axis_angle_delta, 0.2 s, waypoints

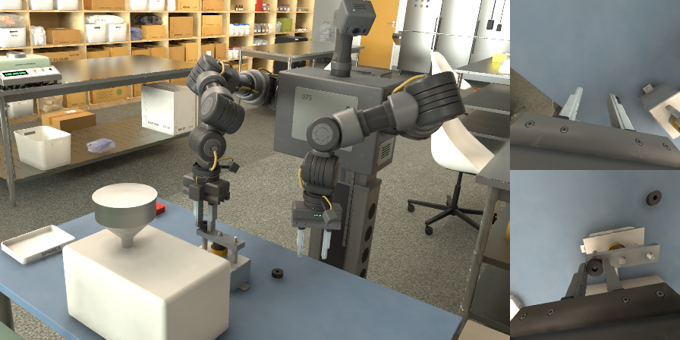R 619 -48 973, 0 0 -100, -4 100 0, 28. L 525 206 948, 1 0 -100, 56 -83 0, 46. Base. Camera 1436 659 1516, -77 -53 -34, -58 81 5

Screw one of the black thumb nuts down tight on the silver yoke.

right position: 0.0 0.0 0.0; rotation: -0.01 0.01 -1.00 1.6; gripper: 2.0
left position: 0.0 0.0 0.0; rotation: 0.00 -0.74 -0.67 0.1
base: 0.0 0.0 0.0
